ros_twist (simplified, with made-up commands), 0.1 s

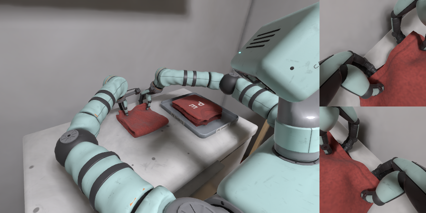R 694 -49 18, -13 20 -97, 98 17 -10, 24, tips 13 22 104, 18 58 105, 4 60 104. L 701 55 18, -15 -19 -97, -98 18 12, 23, tips 13 -23 104, 17 -58 105, 3 -59 105. Base. Camera 99 325 447, 67 -53 -51, -60 -80 5

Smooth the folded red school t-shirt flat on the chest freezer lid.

right_twist: {linear: {x: 0.000, y: 0.000, z: 0.000}, angular: {x: 0.00, y: 0.00, z: 0.00}}
right_gripper: {position: 0.027}
right_thumb: {thumb_x: -0.001, thumb_y: -0.017, thumb_z: 0.005}
right_index: {index_x: 0.000, index_y: 0.022, index_z: -0.002}
right_middle: {middle_x: 0.000, middle_y: 0.000, middle_z: 0.000}
left_twist: {linear: {x: 0.004, y: 0.000, z: 0.007}, angular: {x: -0.01, y: 0.14, z: -0.01}}
left_gripper: {position: 0.028}
left_thumb: {thumb_x: -0.003, thumb_y: 0.018, thumb_z: -0.005}
left_index: {index_x: 0.000, index_y: 0.000, index_z: 0.000}
left_middle: {middle_x: 0.000, middle_y: 0.000, middle_z: 0.000}
cmd_vel: {linear: {x: 0.000, y: 0.000}, angular: {z: 0.00}}
